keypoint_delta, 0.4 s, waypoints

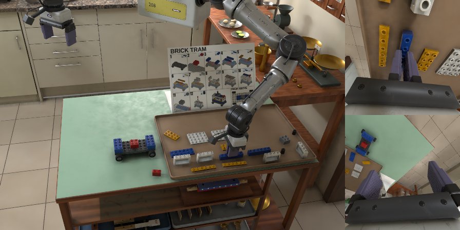R -375 521 1100, 0 100 0, -88 0 47, 94. L 268 920 968, 0 100 0, -23 0 97, 8. Base. Camera 958, 2 61 79, 100 -4 0

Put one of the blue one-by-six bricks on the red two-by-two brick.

L492462500502500492498500508 B500500500
